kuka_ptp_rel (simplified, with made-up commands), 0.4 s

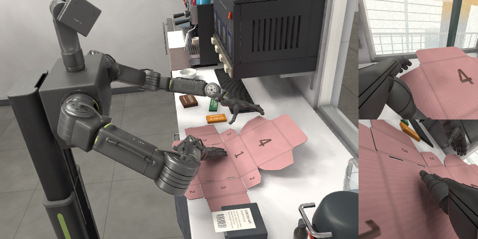R joints 67 30 -106 105 21 -42 63, 463 11 864, 8 7 -99, 73 68 11, 26, tips 46 87 63, 22 121 81, 4 131 83, -15 122 81, -33 103 71. L joints 45 38 -52 73 88 -25 14, 659 156 961, 15 -71 -69, -98 0 -21, 81, tips 13 31 89, 18 -110 89, 3 -111 91, -11 -111 88, -26 -105 70. Torso joints 798. Base. Camera 315 -1042 1725, 4 86 -51, 99 -10 -8

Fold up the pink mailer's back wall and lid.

R: PTP_REL {A1 -0.02, A2 0.00, A3 0.01, A4 0.07, A5 -0.07, A6 -0.09, A7 0.04}
R: GRIP(11.0)
R: SET_index({index_x 0.0, index_y -0.3, index_z 1.2})
R: SET_middle({middle_x -0.1, middle_y -1.7, middle_z 2.3})
L: PTP_REL {A1 0.03, A2 -9.49, A3 8.06, A4 -19.53, A5 10.49, A6 0.93, A7 -13.69}
